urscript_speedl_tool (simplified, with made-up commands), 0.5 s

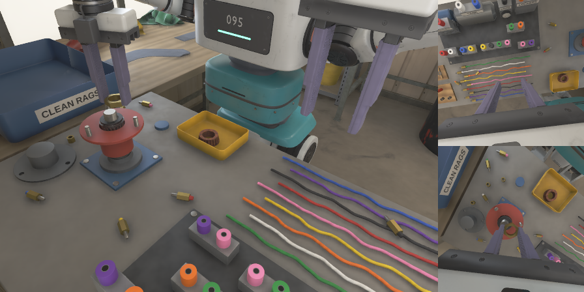R -206 294 530, 1 100 0, 98 -1 -22, 37. L 157 207 338, 0 100 0, -77 0 63, 56. Base. Camera 1326, 1 62 79, 100 -2 0

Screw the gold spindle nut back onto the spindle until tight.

right: speedl(in_tool([0.002, -0.036, 0.041, -0.01, 0.00, -0.30]), a=5)
right: rq_move(201)
left: speedl(in_tool([0.000, 0.000, 0.000, 0.00, 0.00, 0.00]), a=5)
left: rq_move(143)
set_base([0.000, 0.000, 0.000])
